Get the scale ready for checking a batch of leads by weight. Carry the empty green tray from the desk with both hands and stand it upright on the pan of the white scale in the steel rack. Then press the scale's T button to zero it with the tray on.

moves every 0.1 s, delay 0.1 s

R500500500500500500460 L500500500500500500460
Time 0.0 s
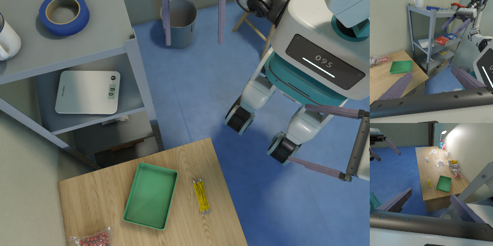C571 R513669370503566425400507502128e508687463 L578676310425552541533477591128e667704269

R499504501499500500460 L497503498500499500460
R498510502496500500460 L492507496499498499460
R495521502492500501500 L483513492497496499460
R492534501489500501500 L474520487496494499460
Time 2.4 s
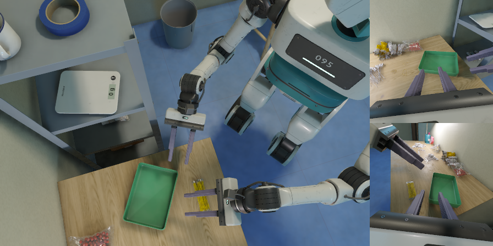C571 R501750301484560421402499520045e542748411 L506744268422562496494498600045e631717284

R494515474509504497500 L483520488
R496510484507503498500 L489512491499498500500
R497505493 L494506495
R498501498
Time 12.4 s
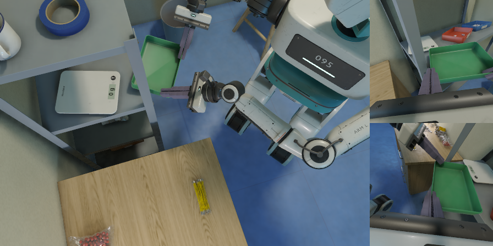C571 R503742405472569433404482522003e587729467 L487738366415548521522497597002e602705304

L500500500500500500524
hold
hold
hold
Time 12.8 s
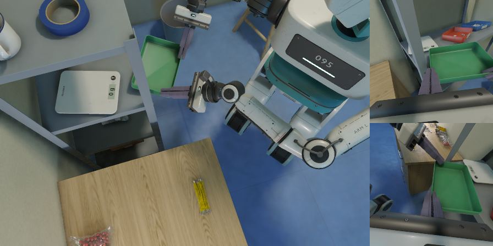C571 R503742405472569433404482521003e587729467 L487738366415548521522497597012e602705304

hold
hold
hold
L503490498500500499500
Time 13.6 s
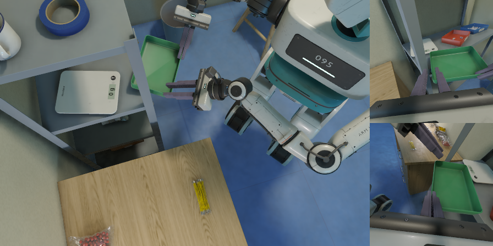C571 R502742405472569433404482522003e586729467 L494727364415548521522497597026e605701297

R480497506502506501500 L540495485500500500534e526501472
R474496504502506502500 L538502485e527505476
R471494501502506501500 L533506487
R471494496503504500500 L524507491
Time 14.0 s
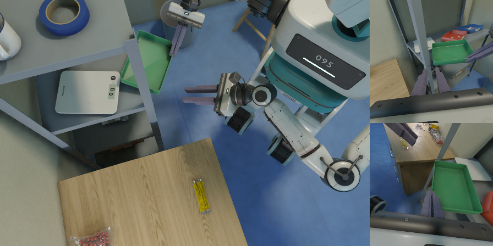C571 R492739406466569436406480529003e578730469 L510727357415548521522497597026e616703286

R472496492503502499500 L515505495500501499500
R473497489503500498500 L507502497
R475496486503498497500 L502501499
R476495484502496496500
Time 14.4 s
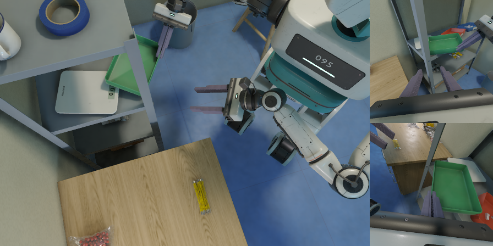C571 R480737401468571438406482528003e560728471 L515728356415548522523497597060e620704284

R477495484500496495500
R477495485500496494500
R477495485501495494500
R476496486501495495500
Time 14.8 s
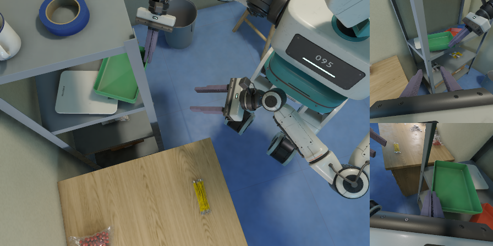C571 R470734394478573435403489520003e541722471 L515728356415549521523497597060e620704284

R475498487501496496500
R475498488501496496500
R474498489501496496500
R473499490502496497500
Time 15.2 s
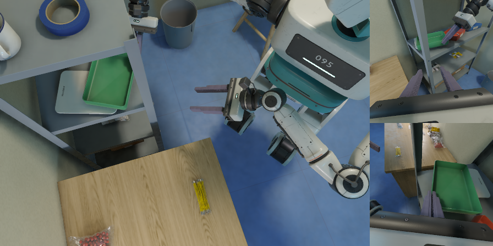C571 R459733389488573433401496513003e527714468 L515728356415549521523497597060e620704284

R473500490502497497500
R473501491501497497500
R472501493500497498500
R471502495499498499500
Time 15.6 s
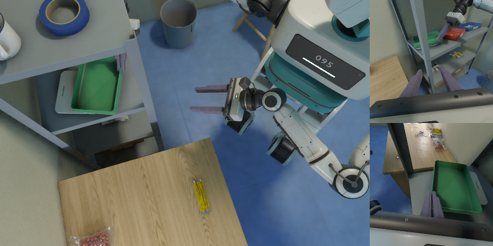C571 R447733385496573431400500506003e514705463 L515728356415549521523497597060e620704284

R472504496498498499500
R476505498498499500500
R481506499498500501500
R487505499498500501500
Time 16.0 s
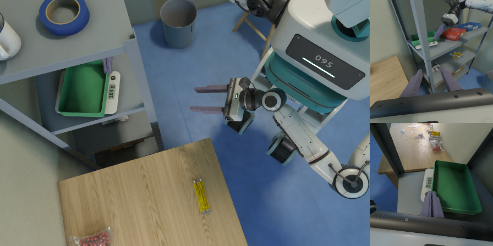C571 R436735384498570428400500504003e508699459 L515728356415549521523497597060e620704284

R491504500499500501520
hold
R499503500
hold
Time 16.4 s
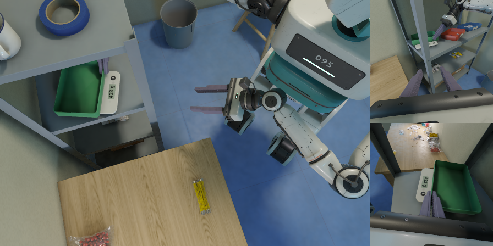C571 R434736384497569428400500504023e507698457 L515728356415549522523497597060e620704284

R500499499500500500500
R500493500
R500486500
R503478498
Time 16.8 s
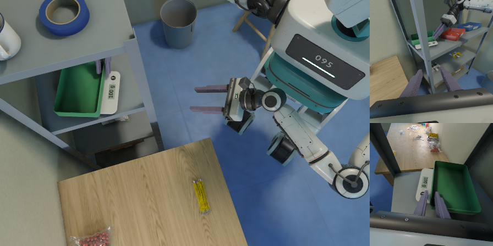C571 R434733384497569427400500504023e506697458 L515728356415549522523497597060e620704284

R507473496500499500477
R513485494
R519505491500499500500
R515520493
